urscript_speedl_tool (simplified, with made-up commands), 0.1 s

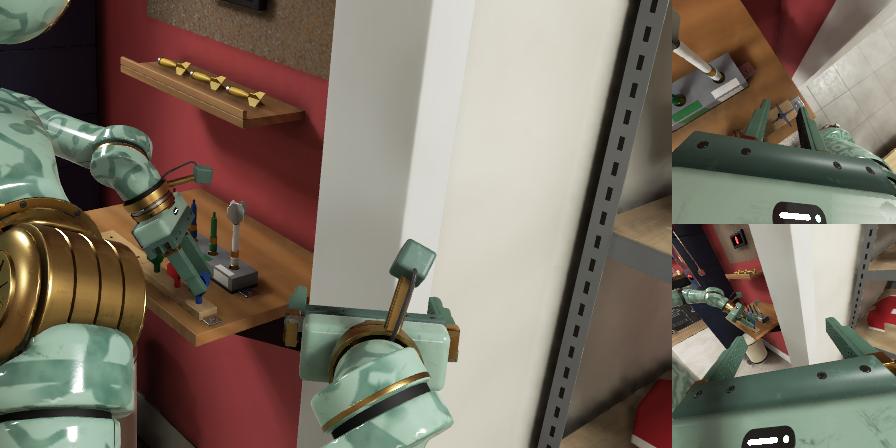R 60 352 644, 1 17 99, 100 0 -1, 110. L -148 562 1071, 55 84 -3, -6 0 -100, 38. Base. Camera 616, 4 39 92, 100 -9 0

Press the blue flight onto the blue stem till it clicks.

right: speedl(in_tool([0.000, 0.000, 0.000, 0.00, 0.00, 0.00]), a=5)
right: rq_move(0)
left: speedl(in_tool([-0.003, 0.001, 0.005, 0.00, 0.00, 0.00]), a=5)
left: rq_move(168)
set_base([0.000, 0.000, 0.00])
